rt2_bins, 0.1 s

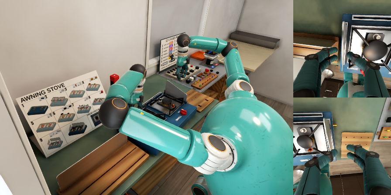R 443 -327 211, -4 -12 -99, -5 -99 12, 22, tips 0 -20 146, 12 19 146, -12 19 147. L 479 119 157, 1 11 -99, -8 -99 -11, 22, tips 0 20 145, 12 -19 146, -12 -19 147. Base. Camera 47 699 752, 44 -71 -55, -83 -56 5

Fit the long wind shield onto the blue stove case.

0 128 128 128 128 128 128 209 128 128 128 128 128 128 128 128 128 128 128 134 128 128 128 209 128 128 128 128 128 128 128 128 128 128 128 128
